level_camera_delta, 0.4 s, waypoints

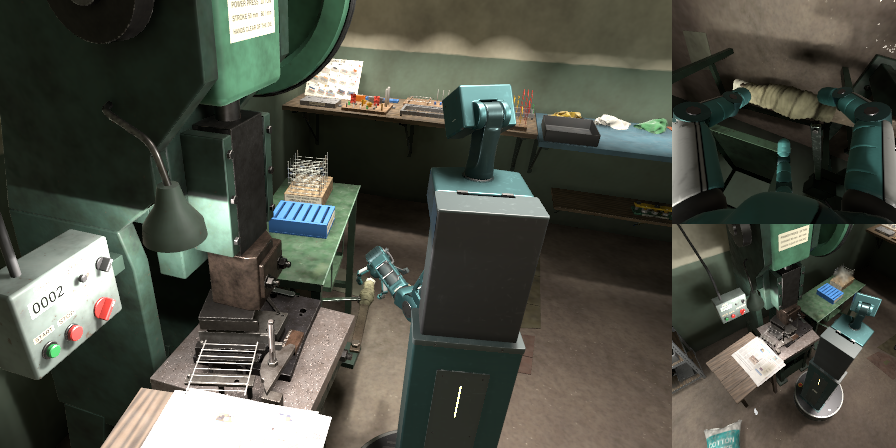R 173 1079 1521, -14 94 32, -61 17 -78, 87, tips 0 -52 152, 45 26 152, -45 26 153. Base. Camera 1754, 1 47 88, 100 -3 0

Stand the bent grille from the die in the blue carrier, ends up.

R442413431504482483463t500519485i482490485m517490485 B500500500
